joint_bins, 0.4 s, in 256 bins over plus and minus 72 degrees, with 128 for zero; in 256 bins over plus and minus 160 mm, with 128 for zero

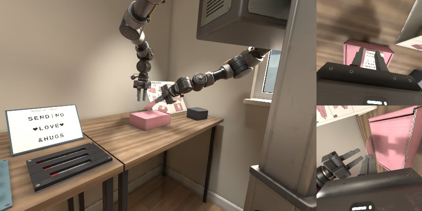R joints 55 -1 -103 74 6 -42 -9, 569 172 155, 66 54 -52, -46 -26 -85, 0. L joints 80 17 -110 51 -65 3 -23, 646 258 152, 6 3 -100, 50 -87 0, 34. Torso joints 915. Base. Camera -304 405 299, 95 -26 -19, -26 -96 5

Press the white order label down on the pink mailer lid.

122 129 121 125 139 130 124 0 128 128 128 128 128 128 128 78 128 128 128 128
